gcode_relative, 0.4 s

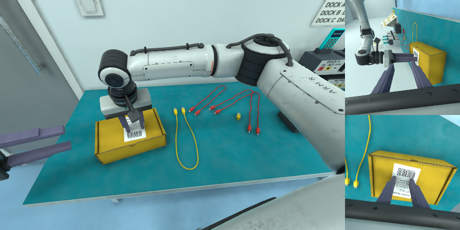R 499 -11 86, 21 0 -98, 1 100 0, 40. L 435 166 184, 17 -96 -21, -3 21 -98, 50. Base. Head -20 46. Camera 145 -28 486, 65 -24 -72, -34 -94 0

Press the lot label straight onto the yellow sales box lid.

T1 G91 G1 X-2.7 Y0.8 Z13.7
